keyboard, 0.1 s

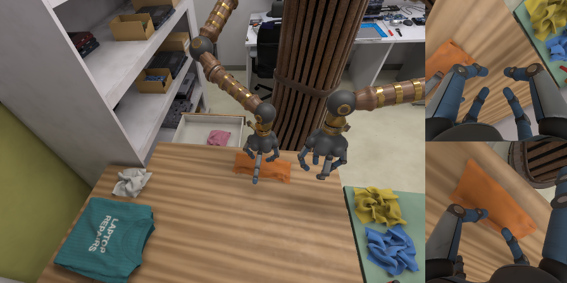R 138 846 627, 0 100 -1, 95 0 -32, 49, tips 0 -37 177, 144 0 159, 0 31 177, -145 0 158. L 327 731 475, -6 98 -16, 98 3 -17, 55, tips 0 37 179, 37 0 179, 0 -37 179, -38 0 179. Base. Camera 1699, -8 74 66, 99 11 0

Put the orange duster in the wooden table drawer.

R> d3 f2 z7 thumb 0 1 0 L> r1 s1 q1
